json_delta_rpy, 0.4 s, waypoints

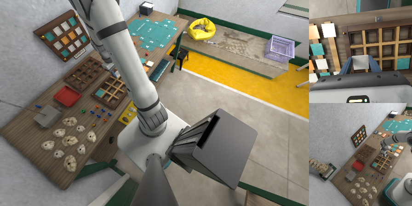R 478 -115 901, -11 -4 -99, -16 99 -2, 49. Base. Camera -39 104 1486, 26 -32 -91, -77 -63 0

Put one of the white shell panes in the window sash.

{"arm": {"position": {"x": 24.1, "y": 101.7, "z": -16.4}, "rotation": {"roll": -1.8, "pitch": 5.3, "yaw": 0.8}, "grip": 0.39}, "base": {"forward": -0.2, "left": 0.0, "turn_left": 0.0}}
